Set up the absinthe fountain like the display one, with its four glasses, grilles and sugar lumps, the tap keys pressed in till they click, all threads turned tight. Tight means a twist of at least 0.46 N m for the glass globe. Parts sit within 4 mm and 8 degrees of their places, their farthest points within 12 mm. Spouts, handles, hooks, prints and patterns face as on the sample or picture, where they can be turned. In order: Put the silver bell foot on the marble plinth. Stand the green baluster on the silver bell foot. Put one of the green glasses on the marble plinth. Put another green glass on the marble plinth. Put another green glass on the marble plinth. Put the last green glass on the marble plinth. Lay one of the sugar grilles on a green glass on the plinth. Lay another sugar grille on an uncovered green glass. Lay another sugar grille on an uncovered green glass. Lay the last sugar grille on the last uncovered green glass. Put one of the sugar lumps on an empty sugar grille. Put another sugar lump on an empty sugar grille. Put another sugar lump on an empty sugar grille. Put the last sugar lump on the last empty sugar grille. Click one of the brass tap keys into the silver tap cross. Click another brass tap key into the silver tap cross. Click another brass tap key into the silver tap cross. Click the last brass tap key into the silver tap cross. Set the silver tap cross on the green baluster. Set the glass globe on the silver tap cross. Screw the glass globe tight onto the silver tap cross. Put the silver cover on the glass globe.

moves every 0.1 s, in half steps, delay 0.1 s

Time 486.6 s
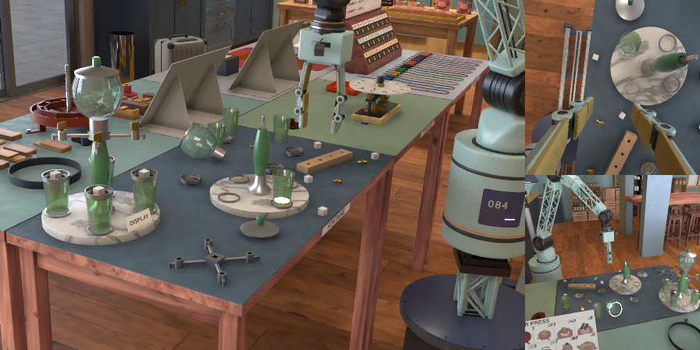C521 R545633702499600498410500544077e631478744

R530506609
R524510608504500498500
R516512610504500498504
R507512611
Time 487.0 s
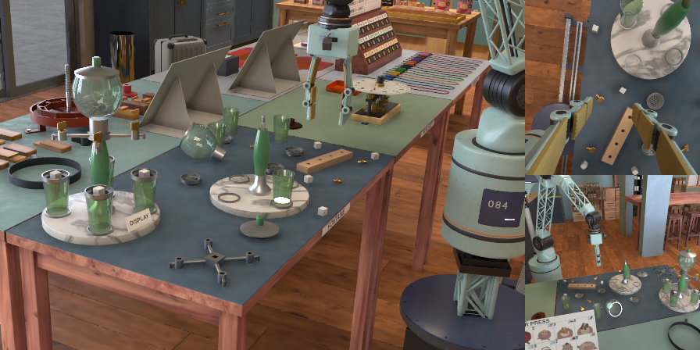C521 R551634724500600498410501544080e637473755

R501514610
R498516610
R490518610506500500503
R481520611
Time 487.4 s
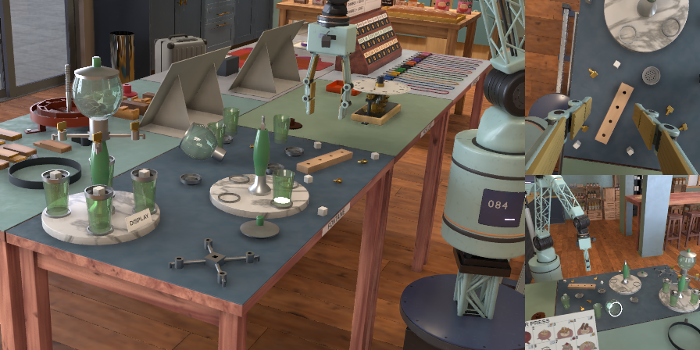C521 R552637747500600497410501544084e637472765

R478520609
R470520606
R464520604
R456522603
